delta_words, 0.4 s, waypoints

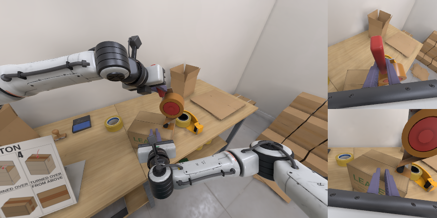R -47 420 345, -15 37 92, 99 0 16, 14. L -11 230 421, 36 62 69, 93 -30 -22, 22. Base. Camera 590, 0 63 78, 100 0 0

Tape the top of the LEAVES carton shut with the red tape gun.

R right 1 down 7 tipnear 1 L left 35 down 7 away 8 tipnear 1 cw 1 tipright 3 close 22 B500500500
